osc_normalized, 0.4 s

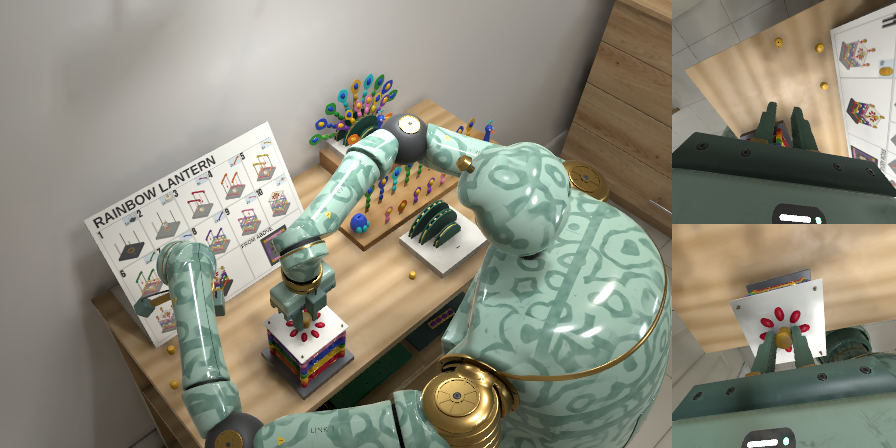R 437 127 144, 0 0 -100, -29 -96 0, 22. L 579 240 130, 0 0 -100, 61 -79 0, 22. Base. Camera 55 659 1166, 33 -56 -76, -86 -51 0

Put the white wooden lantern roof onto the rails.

[-0.003, -0.004, -0.014, 0.000, 0.000, 0.000, 0.34, 0.000, 0.000, 0.000, 0.000, 0.000, 0.000, 0.60, 0.000, 0.000, 0.000]
